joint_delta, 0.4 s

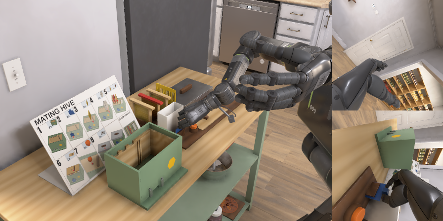R joints 67 75 -98 125 4 -49 30, 446 -336 80, 49 -51 -71, 72 70 0, 10, tips 15 29 124, 15 65 125, 6 44 74, -10 40 66, -21 39 60. L joints 6 125 28 118 -130 56 4, 466 349 669, 93 -32 16, -34 -92 16, 96, tips 15 12 123, 21 -106 124, 4 -106 125, -13 -107 122, -28 -104 102. Torso joints 367. Camera 655 825 889, -10 -84 -53, -99 12 0

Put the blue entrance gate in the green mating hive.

R500500500500500500500491t500506500i501494500m500500500r500500500l500500500
